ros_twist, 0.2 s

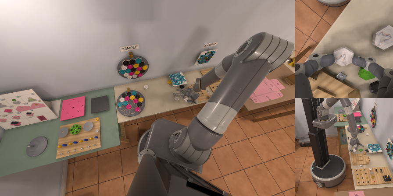R 500 -57 12, 1 2 -100, 34 94 2, 36, tips 0 -32 158, 30 124 158, 0 27 160, -30 124 158. Base. Head 19 64. Camera -2 176 878, 41 14 -90, 32 -95 0

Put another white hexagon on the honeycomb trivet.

twist: {linear: {x: 0.000, y: 0.001, z: 0.011}, angular: {x: 0.00, y: 0.00, z: 0.00}}
gripper: {position: 0.021}
thumb: {thumb_x: 0.000, thumb_y: 0.000, thumb_z: 0.000}
index: {index_x: 0.000, index_y: -0.019, index_z: 0.014}
middle: {middle_x: 0.000, middle_y: 0.000, middle_z: 0.000}
ring: {ring_x: 0.000, ring_y: -0.021, ring_z: 0.016}
cmd_vel: {linear: {x: 0.000, y: 0.000}, angular: {z: 0.00}}
head: {pan: 0.00, tilt: 0.00}
